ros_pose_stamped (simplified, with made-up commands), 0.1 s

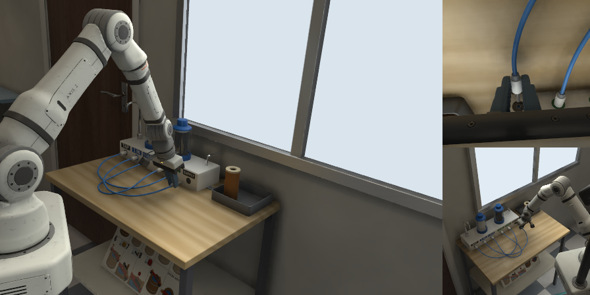R 540 325 46, 29 13 -95, -42 91 0, 14. Camera 134 -813 616, 43 84 -33, 90 -43 8
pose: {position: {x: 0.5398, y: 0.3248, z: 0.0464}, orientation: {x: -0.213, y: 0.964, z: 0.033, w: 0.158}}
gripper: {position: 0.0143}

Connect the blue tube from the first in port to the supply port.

pose: {position: {x: 0.5409, y: 0.3246, z: 0.0462}, orientation: {x: -0.213, y: 0.964, z: 0.033, w: 0.158}}
gripper: {position: 0.0003}
